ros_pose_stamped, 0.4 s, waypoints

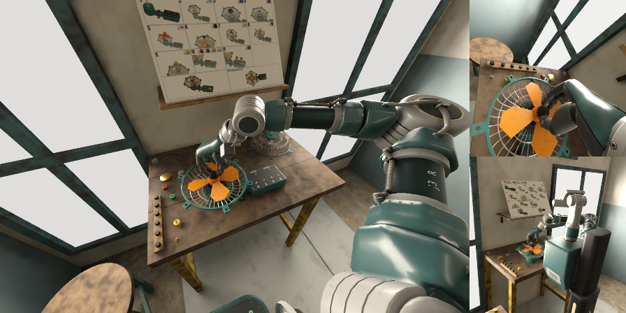R 410 -83 143, 0 0 -100, 61 79 0, 20, tips 14 28 124, 24 63 125, 6 63 125, -10 41 61, -22 40 56. Base. Head -21 43. Camera 69 -33 499, 71 -26 -66, -36 -93 -2
pose: {position: {x: 0.4104, y: -0.0830, z: 0.1426}, orientation: {x: -0.321, y: -0.947, z: 0.001, w: 0.002}}
gripper: {position: 0.0198}
thumb: {thumb_x: 0.0136, thumb_y: 0.0281, thumb_z: 0.1236}
index: {index_x: 0.0237, index_y: 0.0631, index_z: 0.1252}
middle: {middle_x: 0.0057, middle_y: 0.0628, middle_z: 0.1249}
ring: {ring_x: -0.0096, ring_y: 0.0410, ring_z: 0.0615}
little: {little_x: -0.0217, little_y: 0.0402, little_z: 0.0558}
base: {forward: 0.0000, left: 0.0000, turn_left: 0.000}
head: {pan: -0.364, tilt: 0.759}

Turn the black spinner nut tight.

pose: {position: {x: 0.4122, y: -0.0834, z: 0.1406}, orientation: {x: -0.279, y: -0.960, z: 0.001, w: -0.001}}
gripper: {position: 0.0042}
thumb: {thumb_x: 0.0192, thumb_y: 0.0351, thumb_z: 0.1221}
index: {index_x: 0.0228, index_y: 0.0586, index_z: 0.1243}
middle: {middle_x: 0.0057, middle_y: 0.0607, middle_z: 0.1246}
little: {little_x: -0.0214, little_y: 0.0402, little_z: 0.0559}
